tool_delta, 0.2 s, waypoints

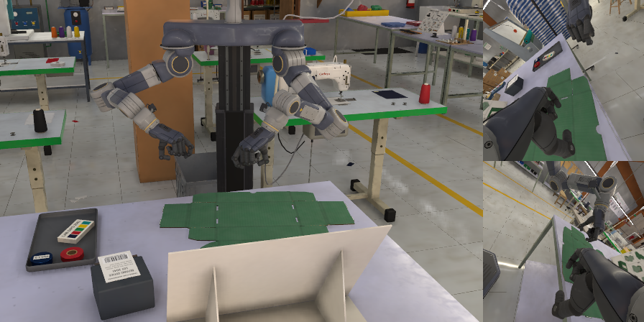R -216 636 1637, 16 99 -3, 97 -16 -19, 30, tips 16 16 107, 16 79 108, 6 43 74, -10 40 66, -22 39 60. L 31 626 1540, 0 100 0, 91 0 41, 30, tips 16 -15 107, 16 -78 108, 6 -44 75, -10 -40 66, -21 -39 60. Base. Camera 732, 0 36 93, 100 0 0

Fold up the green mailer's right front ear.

R500500501500500500499t500500500i500500500m500500500r500500500l500500500 L500500500500500500501t500501501i500500501m500500501r500500500l500500500 B545522512
